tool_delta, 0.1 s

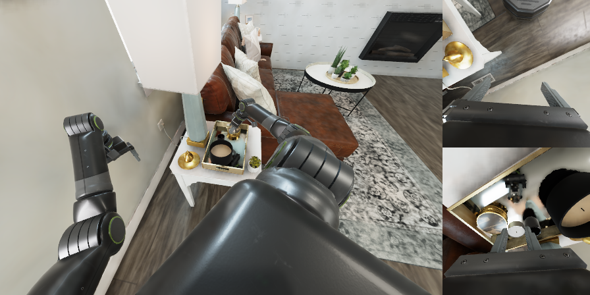R 71 616 675, -28 94 19, -55 1 -84, 36. L -380 482 312, 0 100 0, -66 0 -75, 110. Camera 1354, 0 76 65, 100 0 0

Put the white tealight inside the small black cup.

R467532512494499486498 L500500500500500500500
